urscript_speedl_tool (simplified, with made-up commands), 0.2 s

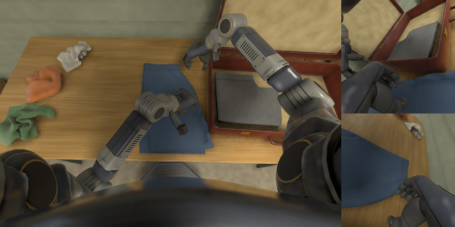R 115 567 478, 15 99 -1, -93 15 34, 51, tips 14 14 124, 21 80 125, 4 80 125, -13 80 121, -28 82 110. L 71 585 277, 14 98 10, -77 17 -62, 30, tips 15 -24 124, 21 -70 125, 4 -70 125, -13 -70 121, -27 -72 109. Base. Head -3 66. Camera 1494, 0 91 41, 100 0 0

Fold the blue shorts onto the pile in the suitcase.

right: speedl(in_tool([0.041, -0.026, -0.048, -0.15, 0.07, 0.48]), a=5)
right: rq_move(109)
right: set_thumb([0.005, -0.009, 0.000])
right: set_index([0.000, 0.006, 0.000])
right: set_middle([0.000, 0.005, 0.000])
right: set_ring([0.000, 0.005, 0.000])
right: set_little([0.000, 0.005, 0.000])
left: speedl(in_tool([-0.102, 0.062, -0.065, -0.10, -0.03, -0.31]), a=5)
left: rq_move(151)
left: set_thumb([0.000, 0.018, 0.000])
left: set_index([0.000, -0.014, 0.000])
left: set_middle([0.000, -0.016, 0.000])
left: set_ring([0.000, -0.017, 0.000])
left: set_little([0.000, -0.016, 0.000])
set_base([0.000, 0.000, 0.00])
set_head([0.00, 0.00])
